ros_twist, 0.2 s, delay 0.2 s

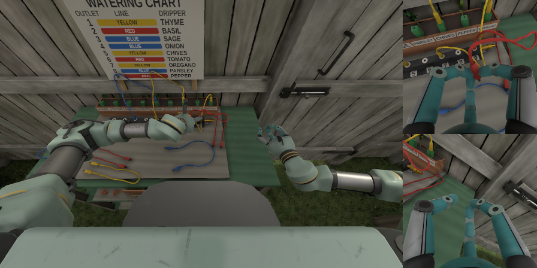R 479 -301 161, 97 10 -22, 10 -100 -1, 17, tips 0 -34 147, 8 4 147, -6 3 146. L 540 53 146, 73 -18 -66, 10 -93 36, 7, tips 0 25 130, 6 3 132, -3 0 132. Base. Head 0 53. Camera 99 -2 632, 60 0 -80, 0 -100 0

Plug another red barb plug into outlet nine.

right_twist: {linear: {x: 0.000, y: 0.000, z: 0.000}, angular: {x: 0.00, y: 0.00, z: 0.00}}
right_gripper: {position: 0.016}
right_thumb: {thumb_x: 0.000, thumb_y: 0.000, thumb_z: 0.000}
right_index: {index_x: 0.000, index_y: 0.000, index_z: 0.000}
right_middle: {middle_x: 0.000, middle_y: 0.000, middle_z: 0.000}
left_twist: {linear: {x: -0.112, y: -0.008, z: -0.110}, angular: {x: 0.15, y: 1.36, z: -0.04}}
left_gripper: {position: 0.022}
left_thumb: {thumb_x: 0.000, thumb_y: 0.000, thumb_z: 0.000}
left_index: {index_x: 0.000, index_y: 0.000, index_z: 0.000}
left_middle: {middle_x: 0.000, middle_y: 0.000, middle_z: 0.000}
cmd_vel: {linear: {x: 0.000, y: 0.000}, angular: {z: 0.00}}
head: {pan: 0.00, tilt: 0.00}
